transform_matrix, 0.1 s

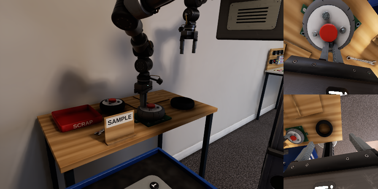R 440 -300 1170, 0 0 -100, -19 -98 0, 110. L 498 64 914, 0 0 -100, -15 99 0, 14. Base. Camera -58 769 1255, 60 -74 -30, -78 -63 1
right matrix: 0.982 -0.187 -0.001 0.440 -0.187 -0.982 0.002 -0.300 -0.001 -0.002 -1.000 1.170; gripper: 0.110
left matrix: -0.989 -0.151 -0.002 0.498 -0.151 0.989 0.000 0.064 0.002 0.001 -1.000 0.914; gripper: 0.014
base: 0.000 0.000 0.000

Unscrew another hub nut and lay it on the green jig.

left matrix: -0.924 -0.382 -0.003 0.498 -0.382 0.924 0.000 0.064 0.003 0.001 -1.000 0.914; gripper: 0.000
